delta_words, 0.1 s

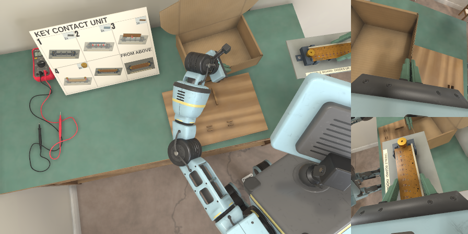R 579 795 443, -64 76 -10, -17 -2 99, 53. L 216 932 434, 64 73 24, 34 2 -94, 3. Base. Camera 1049, 1 97 24, 100 -1 0

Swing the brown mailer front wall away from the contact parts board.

R right 1 up 7 near 2 tipleft 1 close 10 L right 5 up 8 near 35 tipaway 1 ccw 5 close 3 B500500500
